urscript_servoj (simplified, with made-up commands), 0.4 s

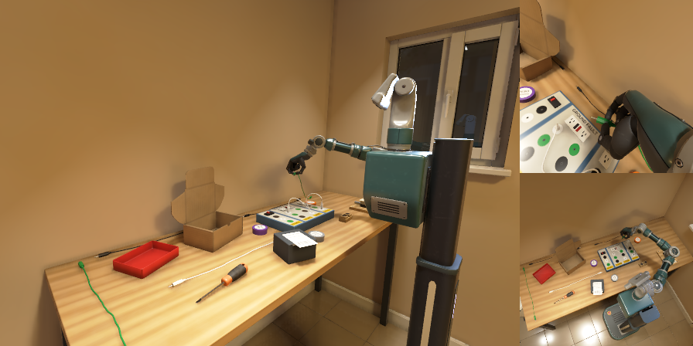R joints 91 58 -78 92 95 -63 18, 606 -194 221, -9 26 -96, 94 34 0, 1, tips 18 36 106, 19 58 108, 6 45 62, -10 43 56, -22 42 51. Torso joints 669. Base. Camera -202 918 453, 68 -71 -16, -72 -70 2
servoj([1.5904, 1.0194, -1.3675, 1.5996, 1.6630, -1.0963, 0.3158])
rq_move(254)
set_thumb([0.018, 0.036, 0.106])
set_index([0.019, 0.058, 0.108])
set_middle([0.006, 0.045, 0.062])
set_ring([-0.010, 0.043, 0.056])
set_little([-0.022, 0.042, 0.051])
set_torso([0.669])
set_base([0.000, 0.000, 0.0000])

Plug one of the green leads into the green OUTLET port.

servoj([1.7031, 1.0960, -1.3481, 1.6860, 1.6897, -1.2517, 0.0624])
rq_move(255)
set_thumb([0.020, 0.054, 0.095])
set_index([0.022, 0.041, 0.097])
set_little([-0.021, 0.041, 0.051])
set_torso([0.670])
set_base([0.000, 0.000, 0.0001])
